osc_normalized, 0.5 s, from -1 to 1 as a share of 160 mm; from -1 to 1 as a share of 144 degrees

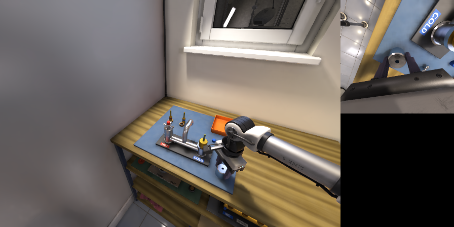R 590 -111 40, 0 0 -100, 86 51 0, 44. Base. Camera 255 22 525, 79 20 -58, 25 -97 0

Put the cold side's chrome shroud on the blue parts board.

[-0.004, 0.001, -0.027, 0.000, 0.001, 0.002, -0.07, 0.000, 0.000, 0.000]
